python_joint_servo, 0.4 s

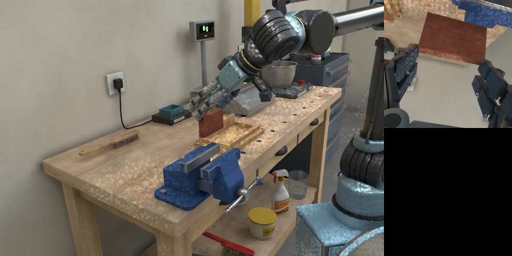R joints -119 -4 94 -45 79 78, 145 572 227, 50 51 -70, -71 71 0, 89. Camera -641 702 459, 93 -10 -34, -13 -99 -5
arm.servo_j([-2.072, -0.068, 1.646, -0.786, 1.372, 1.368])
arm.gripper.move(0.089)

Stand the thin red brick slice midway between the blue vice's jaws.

arm.servo_j([-2.177, 0.037, 1.669, -0.786, 1.453, 1.448])
arm.gripper.move(0.066)
